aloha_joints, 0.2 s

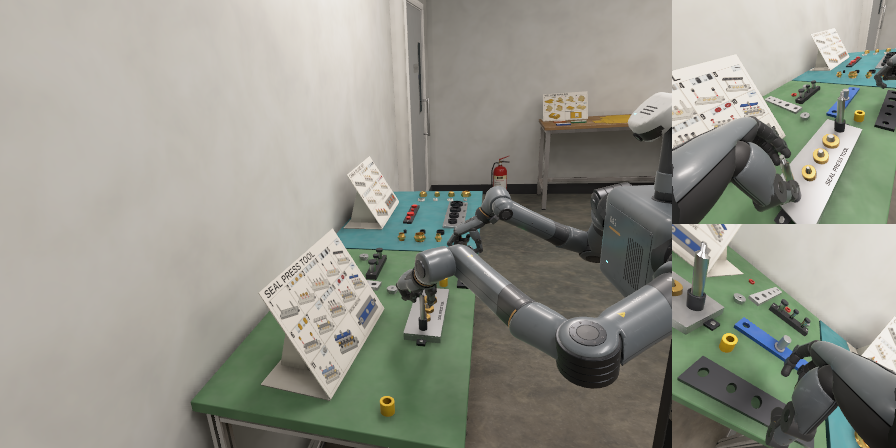R joints -15 40 22 133 37 -86 22, 434 -450 74, 0 0 -100, 97 -25 0, 28, tips 17 16 112, 27 77 113, 6 44 74, -13 40 66. L joints 62 45 -54 101 79 -54 30, 592 -44 119, -23 -34 -91, -77 64 -4, 32, tips 17 -23 123, 26 -72 125, 6 -71 124, -13 -41 65. Torso joints 623. Base. Camera 604 1029 721, 18 -93 -33, -98 -15 -10
[1.078, 0.779, -0.950, 1.759, 1.381, -0.940, 0.531, 0.33, 0.017, -0.023, 0.123, 0.026, -0.072, 0.125, 0.006, -0.071, 0.124, -0.013, -0.041, 0.065, -0.264, 0.704, 0.387, 2.325, 0.643, -1.507, 0.392, 0.29, 0.017, 0.016, 0.112, 0.027, 0.077, 0.113, 0.006, 0.044, 0.074, -0.013, 0.040, 0.066, 0.623, 0.000, 0.000, 0.000]

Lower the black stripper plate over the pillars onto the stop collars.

[1.136, 0.834, -0.910, 1.787, 1.427, -1.000, 0.565, 0.35, 0.017, -0.022, 0.124, 0.026, -0.072, 0.125, 0.006, -0.072, 0.125, -0.013, -0.040, 0.066, -0.311, 0.667, 0.351, 2.311, 0.572, -1.452, 0.401, 0.27, 0.017, 0.014, 0.112, 0.027, 0.080, 0.113, 0.006, 0.044, 0.075, -0.013, 0.040, 0.067, 0.623, 0.000, 0.000, 0.000]
